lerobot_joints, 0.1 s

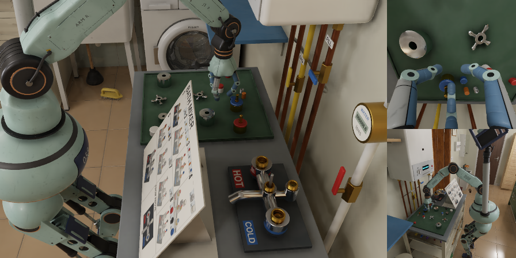R joints -23 43 85 -5 45 -35, 505 225 73, -1 -1 -100, 48 88 -1, 43, tips 0 -29 146, 26 15 146, -25 15 147. Torso joints 269. Base. Camera 349 -807 827, 4 75 -66, 100 -6 0
{"j1.pos": -23.2, "j2.pos": 42.7, "j3.pos": 85.3, "j4.pos": -4.9, "j5.pos": 45.3, "j6.pos": -34.6, "grip.pos": 30, "thumb_x.pos": 0.0, "thumb_y.pos": -29.2, "thumb_z.pos": 146.5, "index_x.pos": 25.7, "index_y.pos": 14.8, "index_z.pos": 146.4, "middle_x.pos": -25.4, "middle_y.pos": 14.6, "middle_z.pos": 146.9, "t1.pos": 269.2, "forward.pos": 0.0, "left.pos": 0.0, "turn_left.pos": 0.0}

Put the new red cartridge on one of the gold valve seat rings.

{"j1.pos": -27.3, "j2.pos": 46.6, "j3.pos": 78.1, "j4.pos": -5.0, "j5.pos": 48.6, "j6.pos": -30.8, "grip.pos": 31, "thumb_x.pos": 0.0, "thumb_y.pos": -29.3, "thumb_z.pos": 146.5, "index_x.pos": 25.7, "index_y.pos": 15.0, "index_z.pos": 146.3, "middle_x.pos": -25.8, "middle_y.pos": 15.0, "middle_z.pos": 146.4, "t1.pos": 269.2, "forward.pos": 0.0, "left.pos": 0.1, "turn_left.pos": 0.0}
